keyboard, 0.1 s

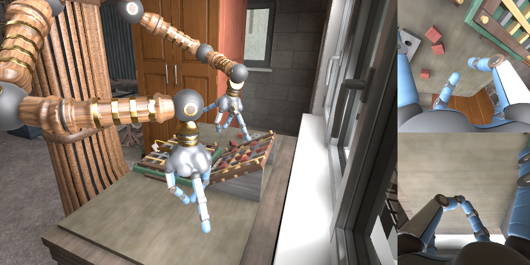R -30 443 572, 0 100 0, 94 0 35, 0, tips 0 -9 178, 131 0 169, 0 8 178, -131 0 169. L 114 423 1098, -21 96 17, -62 0 -78, 33, tips 0 26 179, 146 0 157, 0 -26 179, -146 0 158. Base. Camera 531, 0 38 93, 100 1 0

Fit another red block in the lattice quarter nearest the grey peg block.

L> d17 f3 s13 k2 l3
